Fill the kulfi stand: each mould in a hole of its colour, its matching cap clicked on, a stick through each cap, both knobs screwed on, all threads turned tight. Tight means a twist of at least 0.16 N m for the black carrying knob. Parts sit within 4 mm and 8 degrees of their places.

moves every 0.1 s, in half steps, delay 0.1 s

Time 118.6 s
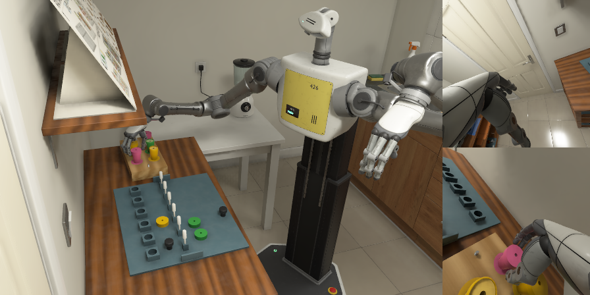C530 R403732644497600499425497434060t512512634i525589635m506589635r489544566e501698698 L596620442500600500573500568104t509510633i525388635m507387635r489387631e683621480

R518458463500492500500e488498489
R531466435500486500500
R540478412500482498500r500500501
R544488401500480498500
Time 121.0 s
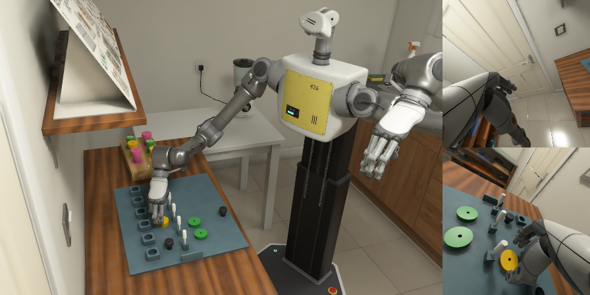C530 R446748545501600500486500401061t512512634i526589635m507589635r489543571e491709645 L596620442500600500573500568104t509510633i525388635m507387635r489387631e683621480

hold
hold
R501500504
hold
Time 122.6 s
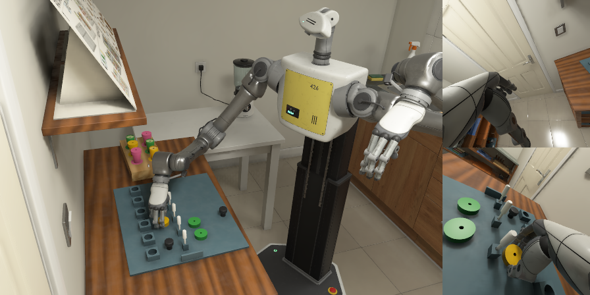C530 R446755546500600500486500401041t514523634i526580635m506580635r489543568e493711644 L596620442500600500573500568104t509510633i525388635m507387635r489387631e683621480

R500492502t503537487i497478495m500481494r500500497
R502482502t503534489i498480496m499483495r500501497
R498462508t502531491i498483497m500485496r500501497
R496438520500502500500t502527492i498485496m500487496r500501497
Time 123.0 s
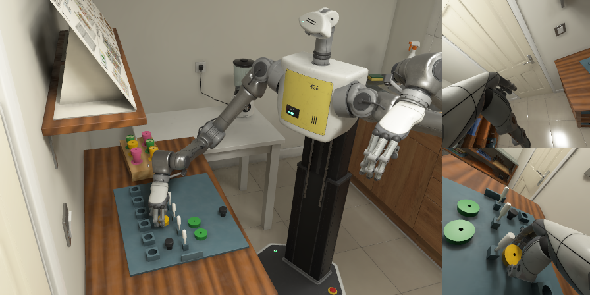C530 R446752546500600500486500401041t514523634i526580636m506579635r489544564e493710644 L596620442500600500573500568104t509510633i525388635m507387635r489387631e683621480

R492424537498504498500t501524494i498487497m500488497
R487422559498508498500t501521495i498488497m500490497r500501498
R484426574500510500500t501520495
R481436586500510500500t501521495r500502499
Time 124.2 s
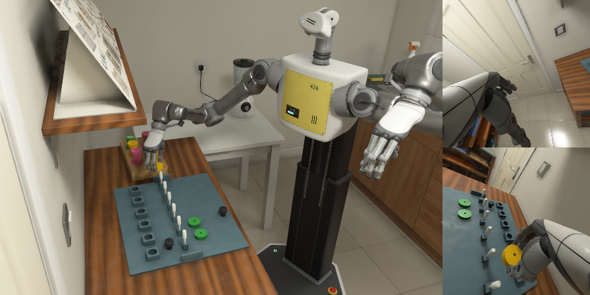C530 R435719596500600499463499407041t514522634i526580635m506579635r489547560e492702682 L596620442500600500573500568104t509510633i525388635m507387635r489387631e683621480

R477488604502514500500t501529492i497484497m500487496e524484559
R477490604500514500500t501528492e527486555
R477494605500514498500t501527493i498485497m500488496e529484553
R477498605502514498500t501526494i498486497e530482552
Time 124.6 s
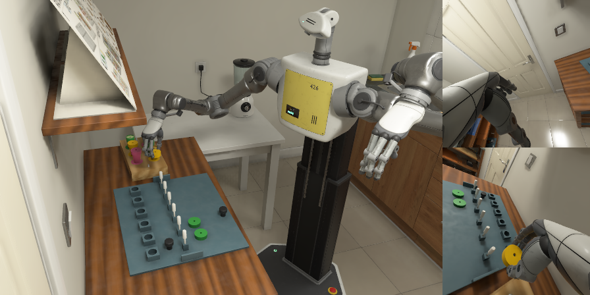C530 R430717618500600499453499412041t514522634i526580636m506579635r489547560e498698696 L596620442500600500573500568104t509510633i525388635m507387635r489387631e683621480

R477502604502514500500t501525494m500489497e531484546
R477508605502514500500t501525494e532488542
R481514598500512500500t500525494i498487497e532492534
R483522586500512500500t500525494
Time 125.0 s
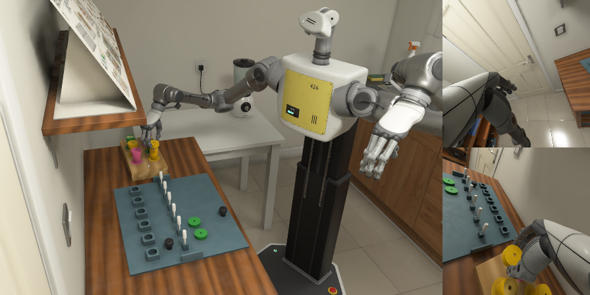C530 R425718641500600499445500417041t514522634i526580636m506579635r489547560e506695707 L596620442500600500573500568104t509510633i525388635m507387635r489387631e683621480

R488528563502510500500t501527493i498486497
R494526536t501528493m500488497
R499518516t501528492i499485496m500488496
Rt501528492
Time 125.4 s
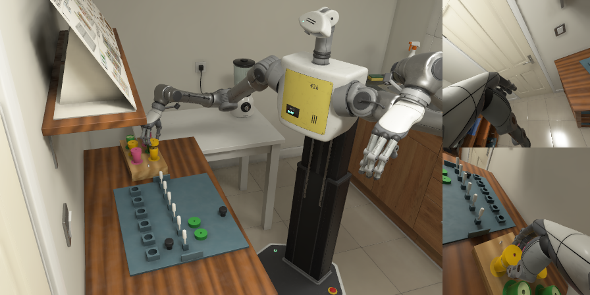C530 R423724652500600500440500420041t514522634i525580636m506579635r489547560e511695711 L596620442500600500573500568104t509510633i525388635m507387635r489387631e683621480

R502500500t500528492i498485497
Rt501529492m500487496
Rt501530492i498484497
R502504500t500529492
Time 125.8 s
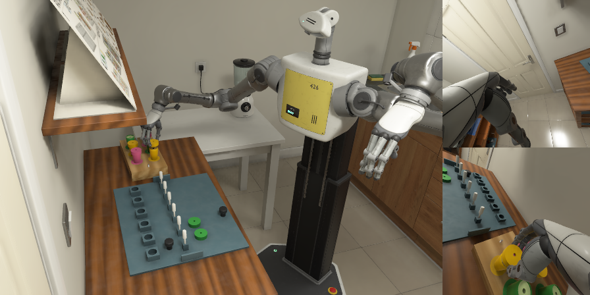C530 R423724653500600500440500420041t514522634i526580636m507579635r489547560e512695711 L596620442500600500573500568104t509510633i525388635m507387635r489387631e683621480

R500512500500500502500t500529492
R500518500t500528492i497485496m500488496
R502524500t500527493i497485497
R502528500t500526493i498486497m500489497
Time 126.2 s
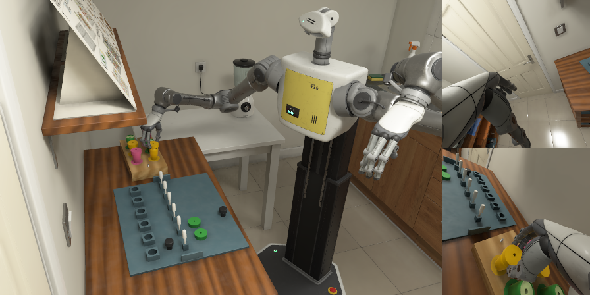C530 R423728652500600500440500420041t514522634i526579635m507579635r489547560e512696711 L596620442500600500573500568104t509510633i525388635m507387635r489387631e683621480

R502530502502500502500t500527493
R502528502t500526493
R502524500t500526493
R502528500t500527493m500488497
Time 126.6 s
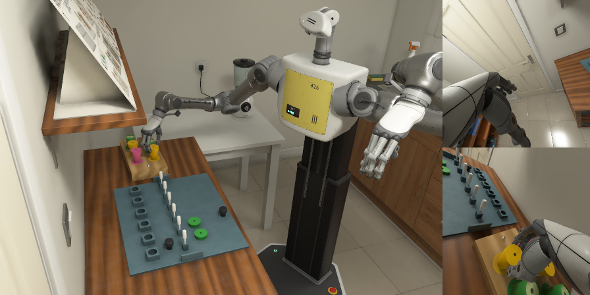C530 R422732652498600500440499420041t514522634i526579635m507579635r489547560e514698709 L596620442500600500573500568104t509510633i525388635m507387635r489387631e683621480

Rt503530492i498485497m499487496
R501518504t503532491i498484497m499486496
R503506505t503532491
R503490505t503533490
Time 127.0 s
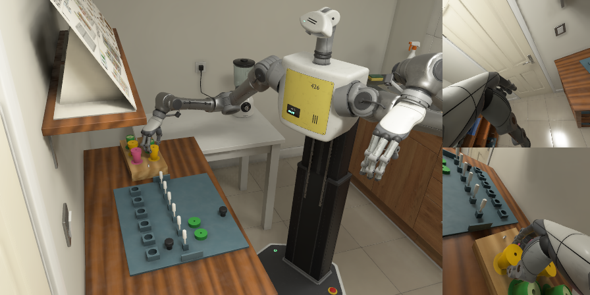C530 R422733652498600500440499420040t514522634i526579635m506578634r489547560e514698709 L596620442500600500573500568104t509510633i525388635m507387635r489387631e683621480

R501472504t503532491i498484496
R502460502t503530492
R504462501t502529492i498484496m500487496
R503476503t502527493i498486497m500488496
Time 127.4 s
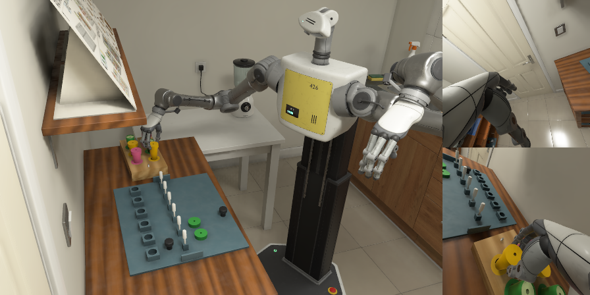C530 R422728652498600501440500420040t514522634i526579635m506578635r489547560e513696711 L595620442500600500573500568104t509510633i525388635m507387635r489387631e683621480

R502488502t502526493i498487497m501489496
Rt502525494m501490497
Rt502524494i498488497
Rt502524495
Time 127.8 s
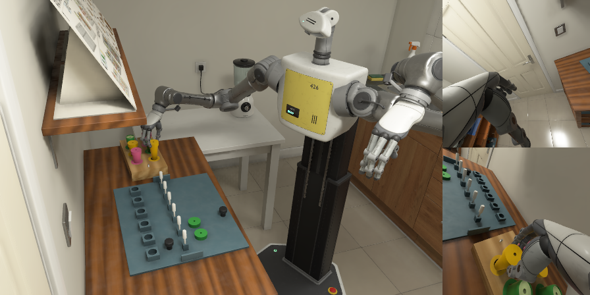C530 R423726652499600501440500420041t514522634i526579635m507578635r489547560e512695711 L596620442500600500573500568104t509510633i525388635m507387635r489387631e683621480

Rt502524495
R502504500498500500500t502526493i498487497m499489496
R502512500t503527493
R502520502498500502500t503527493e508516490
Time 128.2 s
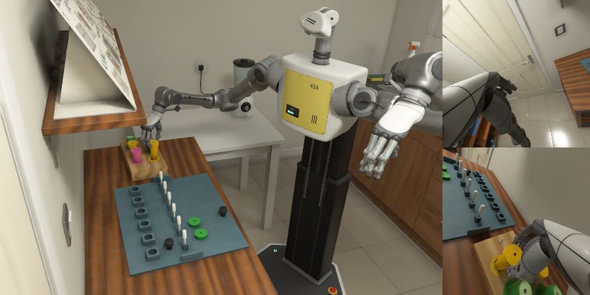C530 R423727652499600500440499420041t514521634i526579635m506578635r489547560e512695711 L596620442500600500573500568104t509510633i525388635m507387635r489387631e683621480

R502524502496500501500t502524494i498488498m500490497
R502524502t501510498i499495499m500496499
R502520502498500502500t500499500i501500500m501500500
R502510502i500501500m500501500
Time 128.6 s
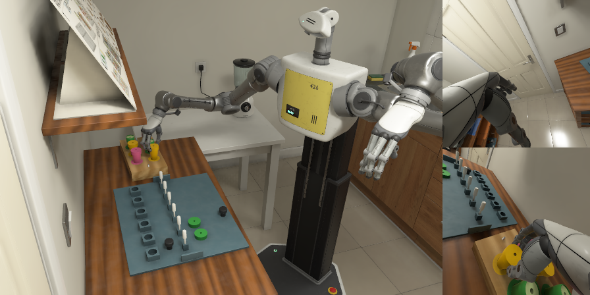C530 R422732653499600498440497420042t514521634i526580635m506578635r489547560e514698709 L596620442500600500573500568104t509510633i525388635m507387635r489387631e683621480

hold
Rt500500499i500501500m500501500
Rt500499500i500502500m500502500
Rt499494500i500506500m500506500r500499502
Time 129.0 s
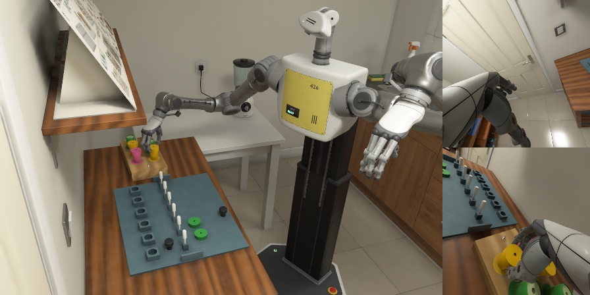C530 R422733653498600497440497420046t513519634i526581635m506580635r489547560e515699709 L596620442500600500573500568104t509510633i525388635m507387635r489387631e683621480

Rt499492500i499509500m500509500r500499505
R502488500t499495500i499506500r500499506
R502476500r500499506
R509464486500502500500m501501500r500499505
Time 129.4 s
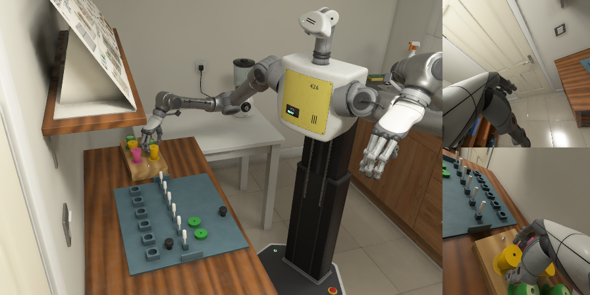C530 R422730653498600497440497420061t512512634i526589635m506589635r489545566e514698710 L596620442500600500573500568104t509510633i525388635m507387635r489387631e683621480

R520456465r500498504
R534460440500504500500r500499503
R545468416500504500500
R552478403500504498500e491530459
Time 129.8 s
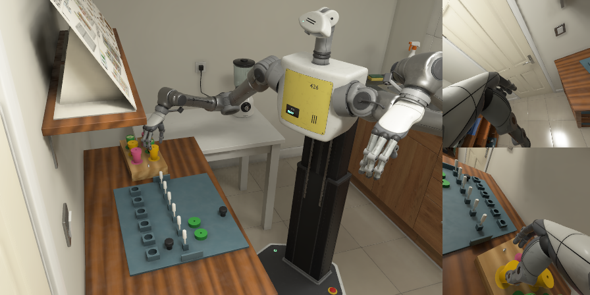C530 R427723643498600498438497421061t512512634i525589635m507589635r489544571e514699709 L596620442500600500573500568104t509510633i525388635m507387635r489387631e683621480

R555486399500506498500
R555492399500506500500
R554494401500504500500
R554498401498504498500
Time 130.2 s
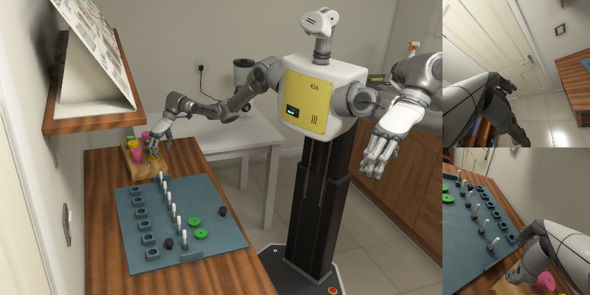C530 R440721618498600499435498424061t512512634i525589635m507589635r489544571e511707696 L596620442500600500573500568104t509510633i525388635m507387635r489387631e683621480

R554502401500506498500
R554506401500506500500e493538419
R554508401500504500500e498538414
R554510401500504498500
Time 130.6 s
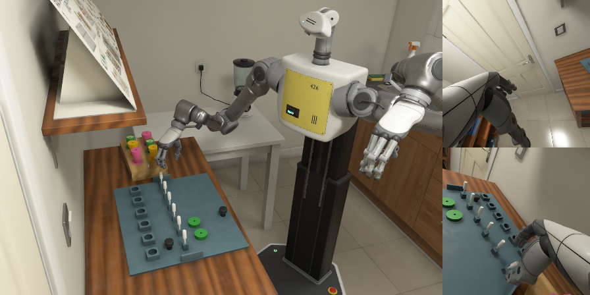C530 R452722596499600499431498427061t512512634i525589635m507589635r489544571e510715680 L596620442500600500573500568104t509510633i525388635m507387635r489387631e683621480

R552512403500504498500
R552518403500506500500
R552522403500506500500
R554526405500504500500
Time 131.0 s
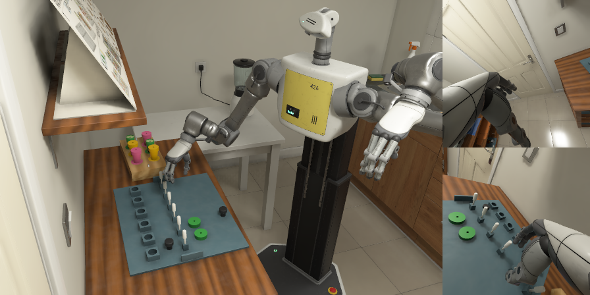C530 R463726574499600500428499431061t512512634i525589635m507589635r489544571e511720661 L596620442500600500573500568104t509510633i525388635m507387635r489387631e683621480

R551530407498504500500
R548538410498504500500
R547546414500504500500
R540558429500504500500
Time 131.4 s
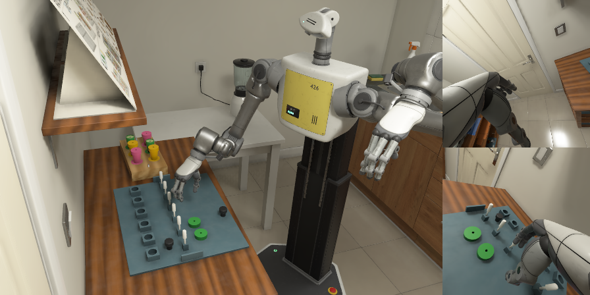C530 R472733556500600500426500433061t512512634i525589635m507589635r489544571e516723648 L596620442500600500573500568104t509510633i525388635m507387635r489387631e683621480

R533566444498504500500
R521558468
R508540490
R500522502
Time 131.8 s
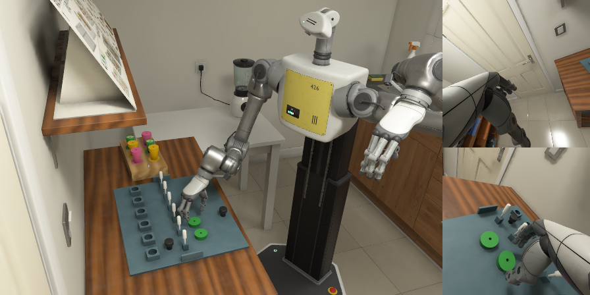C530 R478746545500600500424500435061t512512634i525589635m507589635r489544571e522725640 L596620442500600500573500568104t509510633i525388635m507387635r489387631e683621480

R499508504
hold
R500498502500500500500
R500498502
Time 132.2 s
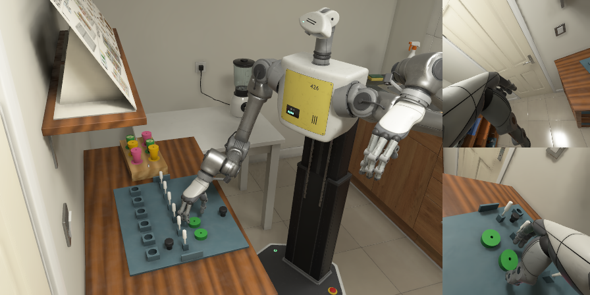C530 R478748545500600500424500434061t512512634i525589635m507589635r489544571e523726641 L596620442500600500573500568104t509510633i525388635m507387635r489387631e683621480

R499504504
R499510504
R497520503
R497530503t500501500i500499500m500499500
